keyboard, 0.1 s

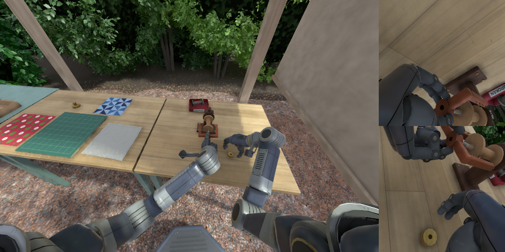R 233 588 387, 0 100 1, -68 -1 74, 64, tips 15 7 124, 24 86 126, 7 87 125, -10 40 66, -21 39 60. L 95 513 425, 17 -1 99, -10 -99 1, 19, tips 14 -29 125, 23 -61 125, 6 -64 125, -10 -43 56, -22 -42 51. Base. Camera 637, 0 71 70, 100 0 0

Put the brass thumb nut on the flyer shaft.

R> f1 x3 thumb 0 5 0 index 0 -4 0 middle 0 -5 0 L> w1 x15
